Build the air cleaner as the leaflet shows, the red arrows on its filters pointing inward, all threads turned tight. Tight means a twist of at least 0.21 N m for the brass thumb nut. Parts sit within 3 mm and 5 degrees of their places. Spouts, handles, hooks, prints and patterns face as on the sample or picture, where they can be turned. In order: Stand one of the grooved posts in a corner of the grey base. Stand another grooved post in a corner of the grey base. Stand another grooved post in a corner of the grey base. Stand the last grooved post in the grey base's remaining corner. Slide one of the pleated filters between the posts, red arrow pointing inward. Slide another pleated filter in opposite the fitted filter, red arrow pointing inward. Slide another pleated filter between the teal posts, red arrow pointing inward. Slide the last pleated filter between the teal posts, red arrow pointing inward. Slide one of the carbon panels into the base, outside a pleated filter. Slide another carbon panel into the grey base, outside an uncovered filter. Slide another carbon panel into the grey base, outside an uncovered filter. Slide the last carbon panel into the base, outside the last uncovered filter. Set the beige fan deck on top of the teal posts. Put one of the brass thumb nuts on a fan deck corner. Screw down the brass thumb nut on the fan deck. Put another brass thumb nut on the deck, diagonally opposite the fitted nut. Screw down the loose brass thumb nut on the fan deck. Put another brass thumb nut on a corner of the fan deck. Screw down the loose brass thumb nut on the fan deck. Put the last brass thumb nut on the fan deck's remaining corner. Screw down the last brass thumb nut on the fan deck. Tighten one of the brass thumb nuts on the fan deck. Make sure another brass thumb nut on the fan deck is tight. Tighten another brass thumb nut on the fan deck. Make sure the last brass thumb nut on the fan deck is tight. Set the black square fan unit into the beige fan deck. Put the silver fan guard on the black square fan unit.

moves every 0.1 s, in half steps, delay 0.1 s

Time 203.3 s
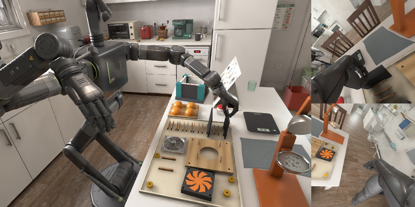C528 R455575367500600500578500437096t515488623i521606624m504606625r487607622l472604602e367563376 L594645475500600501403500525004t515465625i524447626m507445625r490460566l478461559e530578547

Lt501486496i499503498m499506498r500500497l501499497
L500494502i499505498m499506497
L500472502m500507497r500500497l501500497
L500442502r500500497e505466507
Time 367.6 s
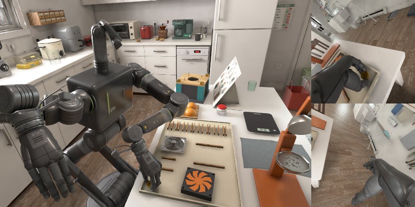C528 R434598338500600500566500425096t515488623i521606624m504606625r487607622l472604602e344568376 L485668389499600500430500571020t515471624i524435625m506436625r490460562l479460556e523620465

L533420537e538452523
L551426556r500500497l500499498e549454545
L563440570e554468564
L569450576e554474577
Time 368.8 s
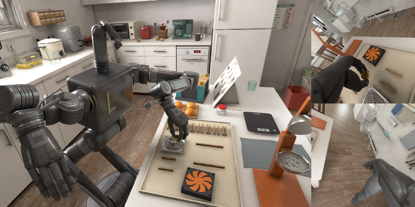C528 R434597338500600500566500425096t515488623i521606624m504606625r487607622l472604602e344568376 L521637428500600500430500571020t515471624i524435625m506436625r490459557l478458551e546603516

L572462580e491486610
L573460578e483490605
L574460580
L574462580
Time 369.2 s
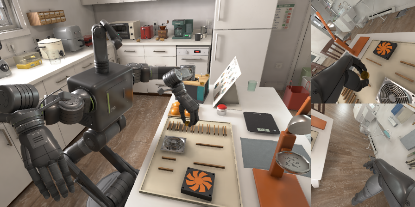C528 R434597338500600500566500425096t515488623i521606624m504606625r487607622l472604602e344568376 L538628446500600500430500571020t515471624i524435625m506436625r490457556l478458551e542600538

L572464580
L573462578
L573464578
L573470578
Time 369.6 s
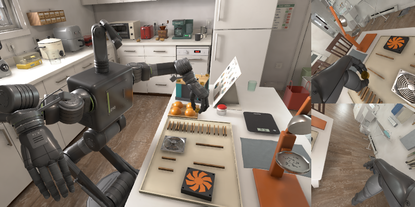C528 R434597338500600500566500425096t515488623i521606624m504606625r487607622l472604602e344568376 L552621462500600500430500571020t515471624i524435625m506436625r490457556l478458551e535597555

L568480574
L558496561501500498500
L539512543
L522514521
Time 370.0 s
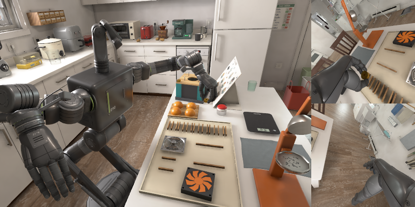C528 R434597338500600500566500425096t515488623i521606624m504606625r487607622l472604602e344568376 L564619475501600500430500571020t515471624i524435625m506436625r490457556l478458551e529596565

L508506507
hold
hold
hold
hold
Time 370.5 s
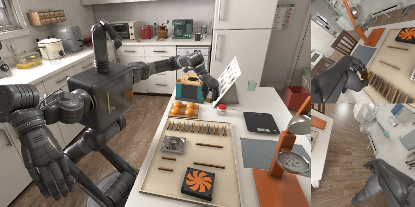C528 R434597338500600500566500425096t515488623i521606624m504606625r487607622l472604602e344568376 L564620476501600500430500571020t515471624i524435625m507436625r490457556l478458551e528596566

L501500498
L501500496
hold
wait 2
B501500505
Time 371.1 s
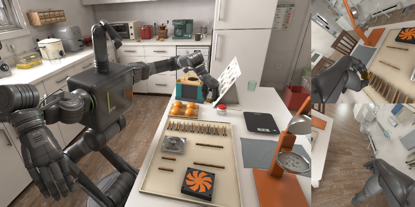C528 R434597338500600500566500425096t515488623i521606624m504606625r487607622l472604602e344568376 L564620476501600500430500571020t515471624i524435625m507436625r490457556l478458551e529596566

B502500517
B505500535
B507500551
B509500562
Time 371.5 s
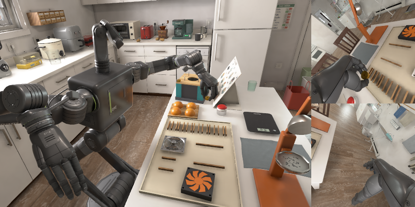C528 R447597339500600500573500431096t515488623i521606624m504606625r487607622l472604602e355568368 L565620487501600500424501565020t515471624i524435625m506436625r490457556l478458551e521596574

L503500499 B509500563
B509501559
B507501548
B504500533
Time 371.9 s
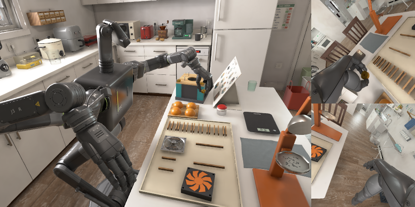C528 R476597343499600500584500446096t515488623i521606624m504606625r487607622l472604602e377568355 L564620511501600500413500550020t515471624i524435625m506436625r490457556l478458551e505596587

B502500514
hold
hold
hold
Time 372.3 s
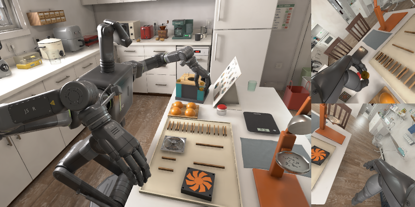C528 R477597343500600500585500447096t515488623i521606624m504606625r487607622l472604602e380568354 L563620512501600500413501548020t515471624i524435625m506436625r490457556l478458551e503596588

hold
L501482518500496500500
L499466537500490500500
L498464562500480500500
L498478572500470500500
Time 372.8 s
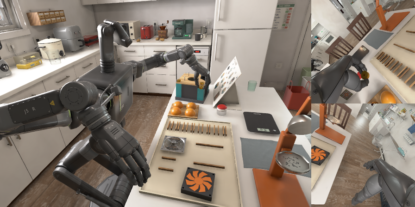C528 R477597343500600500585500447096t515488623i521606624m504606625r487607622l472604602e380568354 L563616517501600500410501544020t515471624i524435625m507436625r490457556l478458551e500594591

L498488572500462500500
L498494564500460500500
L499498557500460500500
L499500557500460500500
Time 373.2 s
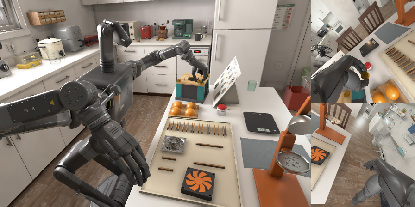C528 R477597343500600500585500447096t515488623i521606624m504606625r487607622l472604602e380568354 L562614531501600500402501520020t515471624i524435625m506436625r490457556l478458551e492593595

L500500556502460501500
L499500557502460501500
L499502557500460500500
L499502557500462500500
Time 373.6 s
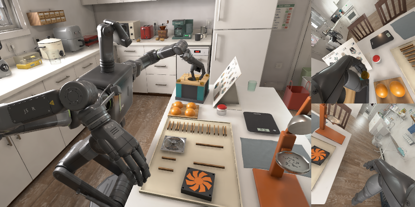C528 R477597343500600500585500447096t515488623i521606624m504606625r487607622l472604602e380568354 L561614544501600501401501488020t515471624i524435625m506436625r490457556l478458551e487592597

L500502556500462500500
L500502556502460501500
L499502557502460501500
L499502557500460500500
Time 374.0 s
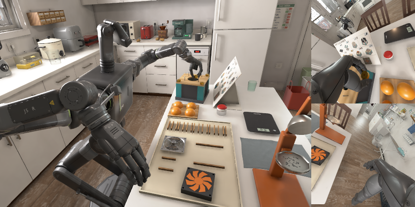C528 R477597343500600500585500447096t515488623i521606624m504606625r487607622l472604602e380568354 L561615556500600501408501461020t515471624i524435625m506436625r490457556l478458551e484591598

L500502556500460500500
L499502557500460500500t503486496m499506498
L499502557500460500500
L500502556502460501500
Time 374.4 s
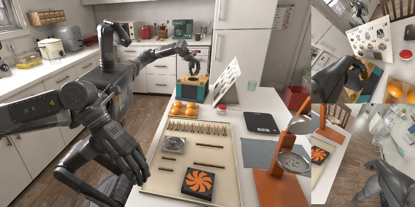C528 R477597343500600500585500447096t515488623i521606624m504606625r487607622l472604602e380568354 L560615566500600500420501440020t516471624i524435625m506436625r490457556l478458551e482591599

L500502556502462501500
L500502556500462500500
L499500557500460500500
L500500556500460500500
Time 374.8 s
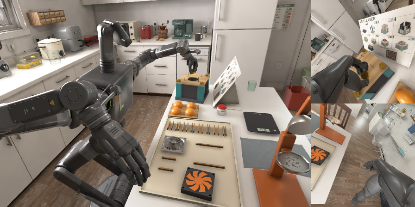C528 R477597343500600500585500447096t515488623i521606624m504606625r487607622l472604602e380568354 L560616578500600500440500420020t516471624i524435626m506436625r490457556l478458551e482591599

L498502554502460501500t500486496
L500502556502460501500
L500502556500460500500
L500502556500462500500
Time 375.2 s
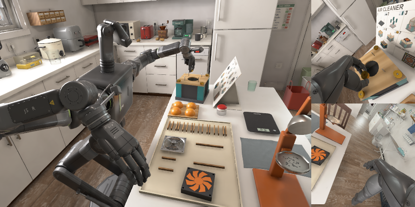C528 R477597343500600500585500447096t515488623i521606624m504606625r487607622l472604602e380568354 L559616591500600500468500405020t515470624i524435626m506436625r490457556l478458551e483591599

L497502556500462500500
L498500554500460500500
Re500500500 L499500553500462500500e511490496
Re500500500 L502502550502464501500e508480496
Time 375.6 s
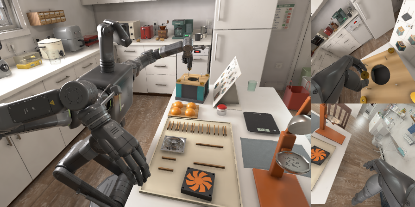C528 R477597343500600500585500447096t515488623i521606624m504606625r487607622l472604602e380568354 L559617601500600499492499400020t515470624i524435626m506436625r490457556l478458551e485591598

L499502553503464500500e510476497
Re500496500 L498504554501460498500e511478496
L497506559500460500500e515486494
L498508564500460500500e521492493
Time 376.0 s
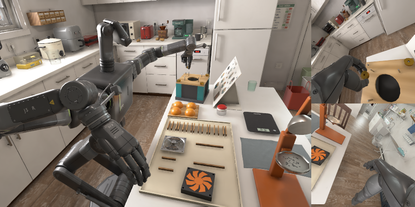C528 R477597344500600500585500447096t515488623i521606624m504606625r487607622l472604602e380568354 L558618614500600500522500402020t515470624i524435626m506436625r490457556l478458551e487587597

L499518570502466501500e516496495
L498528574500474500500
L499534557500484500500
L498538529
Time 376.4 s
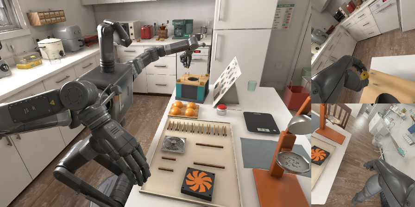C528 R477597344500600500585500447096t515488623i521606624m504606625r487607622l472604602e380568354 L558623628500600499540499408020t515470624i524435626m506436625r490457556l478458551e490587596

L501528506
hold
hold
hold
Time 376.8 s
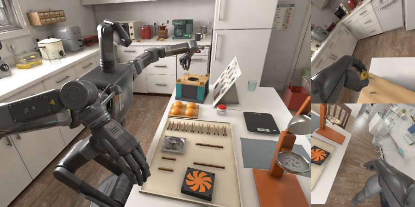C528 R477597344500600500585500447096t515488623i521606624m504606625r487607622l472604602e380568354 L558627629500600500541500409020t515470624i524435626m506436625r490457556l478458551e490588596

L501498498
hold
L497504498
L494512495501498498500
L494518495
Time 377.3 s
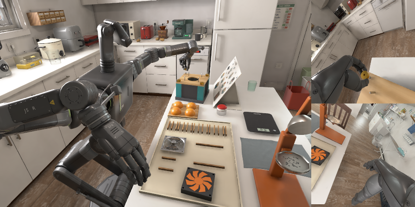C528 R477597344500600500585500447096t515488623i521606624m504606625r487607622l472604602e380568354 L557628629500600500541500409020t515470624i524435626m506436625r490457556l478458551e489588596

L495518496
L500514497
hold
Li499509497
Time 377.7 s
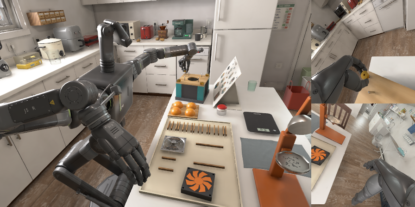C528 R477597344500600500585500447096t515488623i521606624m504606625r487607622l472604602e380568354 L556632628501600500541500409020t515470624i524435626m506436625r490457556l478458551e488589597

hold
hold
hold
hold
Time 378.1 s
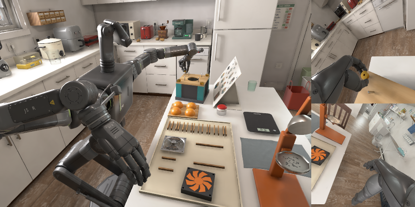C528 R477597344500600500585500447096t515488623i521606624m504606625r487607622l472604602e380568354 L556631628501600500541500409019t514470624i525436625m506436625r490457556l478458551e488589597

L501496498
hold
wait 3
L501500498
L501502498502502501500
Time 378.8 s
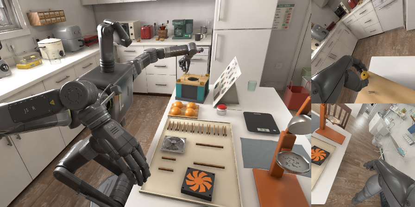C528 R477597344500600500585500447096t515488623i521606624m504606625r487607622l472604602e380568354 L556631628501600500541500409019t514470624i525436625m506436625r490457556l478458551e488589597

L501506498
L501508498
L500510497
L500510497
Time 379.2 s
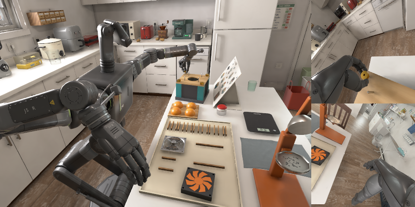C528 R477597344500600500585500447096t515488623i521606624m504606625r487607622l472604602e380568354 L556633628500600501540501409019t514470624i525436625m506436625r490457556l478458551e488589597

L501512498t503487496
L500510500
Li497509497m501504499
L501496498
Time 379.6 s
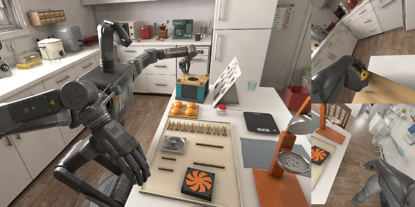C528 R477597343500600500585500447096t515488623i521606624m504606625r487607622l472604602e380568354 L556635628500600501540501408019t515470624i525436625m505437624r490457556l478458551e488589597

L501496498
hold
hold
hold
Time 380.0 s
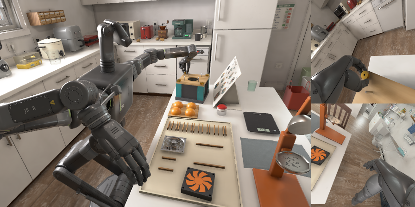C528 R477597344500600500585500447096t515488623i521606624m504606625r487607622l472604602e380568354 L556635628500600501540501409019t515471624i524435625m506437625r490457556l478458551e488589597

hold
L498498499500526500500
L498498499499556502500
L500498500500582500500
L501498498500592500500
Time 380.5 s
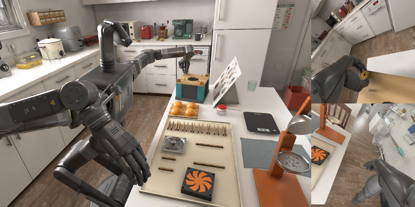C528 R477597343500600500585500447096t515488623i521606624m504606625r487607622l472604602e380568354 L556635629500600500509500400020t517471624i524435625m506437625r490457556l478458551e479591600

L501498498500582500500
L502498497500560500500
L502498497500532500500t499486497m500503499
Lt499489497i499509498m500502499
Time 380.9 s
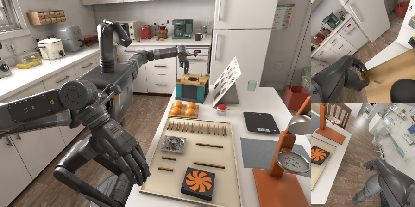C528 R477597344500600500585500447096t515488623i521606624m504606625r487607622l472604602e380568354 L556635629500600500465500406020t517470624i524434625m506437625r490457556l478458551e468592602

Lt499490498i499508498
Lt499491498
hold
hold
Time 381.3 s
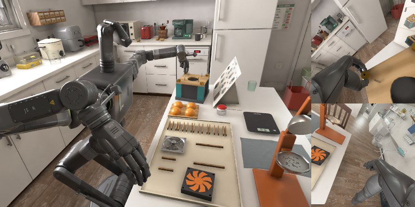C528 R477597344500600500585500447096t515488623i521606624m504606625r487607622l472604602e380568354 L556635629500600500465500406020t515470624i525434625m506436625r490457556l478458551e468592603

Lt500496499i499504499m500501500
L502498497500502500500t501500500i500500501m500501500
Lt500501500i500499500m500499500
Lt500502500i500499500m500498500
Lt500502500i500498500m500497500
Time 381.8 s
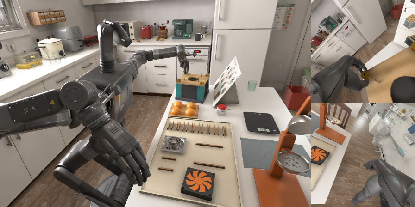C528 R477597344500600500585500447096t515488623i521606624m504606625r487607622l472604602e380568354 L556634629500600500464500407024t515472625i525432626m506434625r490457556l478458551e468592603

Lt500503500i500497500m500497500
Lt500504500i499496500m500495500r500501504l500500502
Li499498500l500501503
Lm501498500r500502507l501502506
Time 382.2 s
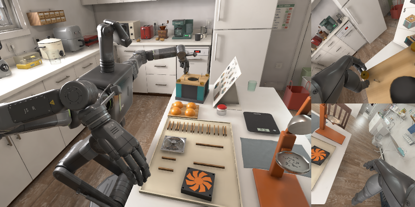C528 R477597344500600500585500447096t515488623i521606624m504606625r487607622l472604602e380568354 L556635628500600500464500407032t515476625i524429626m506429625r490458560l478459553e468592602

hold
L497496508r500499503l500500503
L492494527r500500502l500500502
L494492541498500499500r500500502l500500502
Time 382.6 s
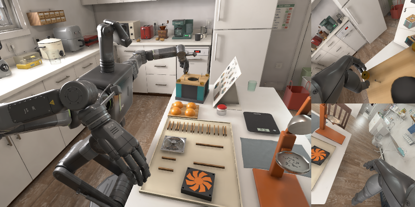C528 R477597343500600500585500447096t515488623i521606624m504606625r487607622l472604602e380568354 L555634632500600500464500407033t515478625i524429626m507429625r490459564l479460558e467592603

L504496544
L520498533r500501501
L537498521t501494499l500501501
L544498502t504493499
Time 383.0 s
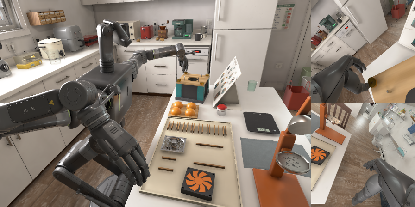C528 R477597344500600500585500447096t515488623i521606624m504606625r487607622l472604602e380568354 L557634638500600499464499407036t509481624i524429626m507429625r490460566l479461559e471592602

L544498479t507493500
L531498461t511496501
L511498450t510503501
L486500456t507508502
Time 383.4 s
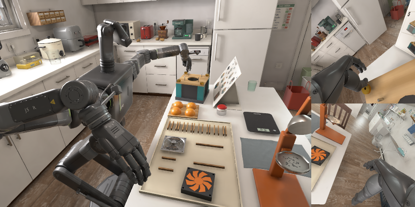C528 R477597344499600500585500447096t515488623i521606624m504606625r487607622l472604602e380568354 L563634633500600499464500407023t518468623i524429626m507429625r490460566l478461560e475591601

L467498474t502509501
L461498498t498505501
L467500517t495503500
L480500530t493501500
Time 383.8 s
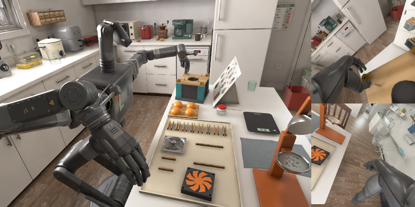C528 R477597343500600500585500447096t515488623i521606624m504606625r487607622l472604602e380568354 L556634632501600500464500407036t519481625i524429626m507429625r490460566l478461560e468592602

L497500540
L519500535t495495499
L537500524t498492499
L544500502t501491499
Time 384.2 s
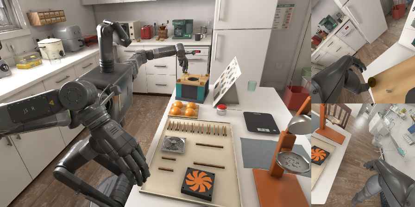C528 R477597344500600500585500447096t515488623i521606624m504606625r487607622l472604602e380568354 L557634638500600499464499407037t508481624i524429626m507429625r490460566l478461560e471591602

L543498480t505492500
L530498462t509496500
L513498451t510502501
L489500456t509509502
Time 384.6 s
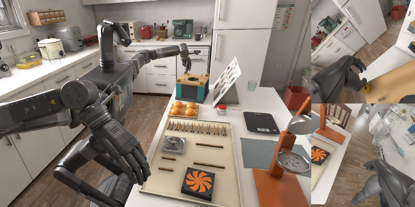C528 R477597344499600500585500447096t515488623i521606624m504606625r487607622l472604602e380568354 L563634632500600500464500407019t517464621i524429626m507429625r490460566l478461560e475591601

L471498469t505514504
L459498494t500514503e460508509
L462500516t497511502e467510507
L478500531t496506500e482508504
